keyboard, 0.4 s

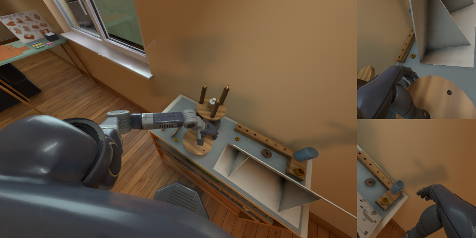R 666 424 34, 0 100 0, 39 0 92, 96, tips 15 -12 123, 21 106 124, 4 106 125, -13 107 122, -28 104 102. L 163 641 308, 0 100 0, -99 0 -17, 73, tips 15 1 125, 24 -87 125, 7 -87 125, -10 -40 61, -21 -40 55. Base. Head 23 55. Camera 724, 0 82 57, 100 0 0

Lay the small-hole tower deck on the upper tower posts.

L> r92 x15 ring 0 -1 -2 little -1 0 -2
